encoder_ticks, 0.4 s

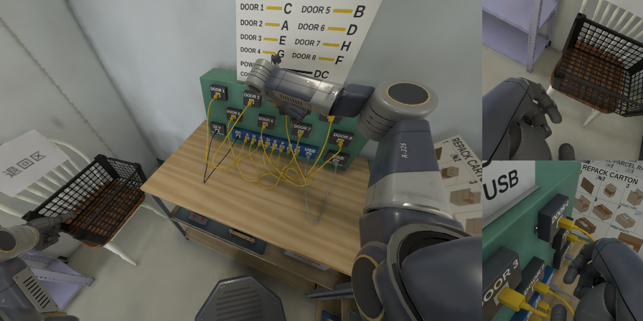R joints 25 103 -96 65 62 -114 154, 612 -295 305, 43 -23 -87, -41 -91 4, 14, tips 17 26 106, 17 68 108, 6 43 74, -10 40 65, -21 40 59. L joints 95 24 -51 120 21 -94 89, 392 472 173, 71 -23 -66, 10 -91 41, 14, tips 17 -27 107, 17 -68 108, 7 -43 74, -10 -40 66, -22 -39 59. Torso joints 608. Base. Head -9 48. Camera 112 -11 648, 66 -11 -74, -16 -99 0
2327,3221,960,2789,2749,756,3802,14,17,26,106,17,68,108,6,43,74,-10,40,65,-21,40,59,3124,2324,1472,3419,2291,974,3061,14,17,-27,107,17,-68,108,7,-43,74,-10,-40,66,-22,-39,59,608,0,0,2048,1941,2592

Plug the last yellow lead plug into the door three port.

2634,3183,1031,3207,2736,795,3896,15,17,26,106,17,68,108,6,43,74,-10,40,66,-21,40,60,3124,2324,1471,3418,2290,974,3062,14,17,-26,107,17,-68,108,7,-43,74,-10,-40,65,-21,-39,59,608,0,0,2048,1939,2592
